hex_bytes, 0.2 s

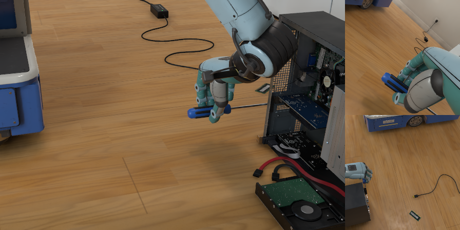R 94 481 920, -5 98 21, -37 -22 90, 18, tips 18 38 148, 26 75 149, 5 73 149, -15 71 145, -33 70 130. Camera 573, 1 47 88, 100 -3 0

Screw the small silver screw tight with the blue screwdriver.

8238017E68668607ECF80800800800800800800800800800800800800800800800
